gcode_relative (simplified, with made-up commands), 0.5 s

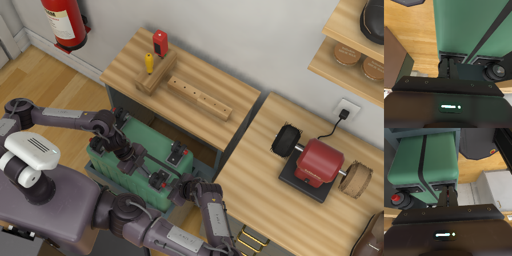R 288 -276 827, 16 58 -80, -96 27 0, 4. L 314 -179 827, -14 -55 -82, 97 -24 0, 4. Base. Camera -173 -445 2448, 40 9 -91, 28 -96 3

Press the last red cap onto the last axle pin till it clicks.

T1 G91 G1 X2.6 Y9.0 Z1.7 A0.0 B0.0 C0.0 S6.8
T2 G91 G1 X-2.6 Y-9.9 Z1.1 A0.0 B0.0 C0.0 S6.8
